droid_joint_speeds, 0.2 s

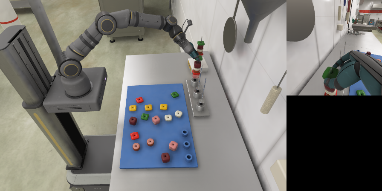R joints -27 48 -12 61 131 -59 -33, 685 74 203, 68 0 -74, 0 -100 0, 18, tips 13 21 104, 12 66 105, 5 37 55. Torso joints 577. Base. Camera 463 -767 794, -6 70 -71, 100 1 -7

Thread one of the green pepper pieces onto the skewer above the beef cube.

[0.00, 0.07, 0.00, 0.06, -0.06, 0.07, 0.13, 0.96, 0.000, 0.000, 0.000, 0.000, 0.000, 0.000, -0.001, 0.000, 0.005, 0.000, 0.000, 0.000, 0.00]
